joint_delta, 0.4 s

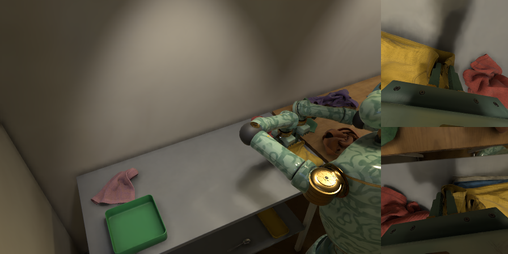R joints 77 17 -67 86 111 -127 9, 536 -67 60, 0 1 -100, -99 -14 0, 11. L joints 111 21 -110 101 114 -83 22, 501 62 80, 10 -1 -100, 99 14 9, 19. Torso joints 240. Base. Camera -316 860 1152, 71 -28 -64, -41 -91 -6

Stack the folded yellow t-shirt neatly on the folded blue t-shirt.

R499501500501500500500495 L495498505480521494479486 B500500500
